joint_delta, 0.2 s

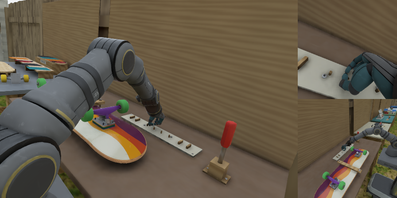R joints -21 51 0 73 -18 16 56, 645 234 23, 6 34 -94, 98 -21 -1, 1, tips 15 29 91, 15 47 92, 6 37 54. Torso joints 534. Base. Camera 35 -251 377, 72 64 -28, 68 -72 14

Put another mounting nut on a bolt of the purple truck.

R531432547522536592484499t500502499i501498499m500500502 B500500500
